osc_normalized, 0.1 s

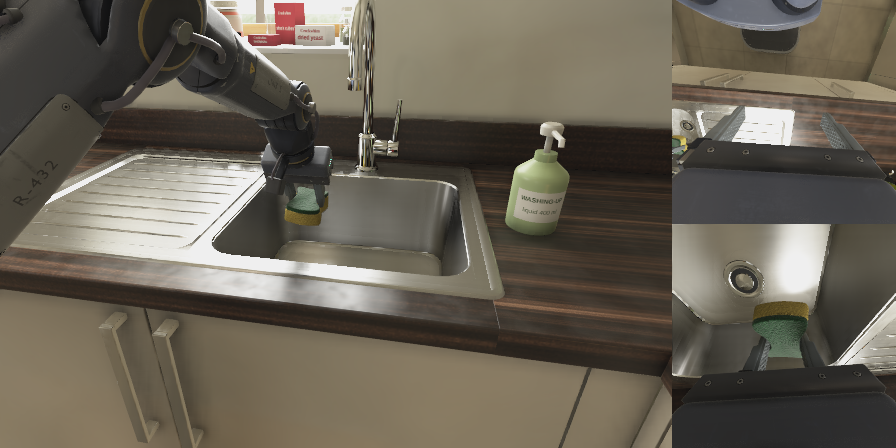R 691 -350 920, 50 0 -87, 0 100 0, 42. L 339 131 1191, 0 0 -100, 0 100 0, 110. Camera 2 -543 1232, 87 17 -46, 19 -98 0

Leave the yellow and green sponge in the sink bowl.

[-0.003, 0.001, -0.141, 0.000, 0.000, 0.000, 0.26, 0.000, 0.000, 0.000, 0.000, 0.000, 0.000, -1.00]
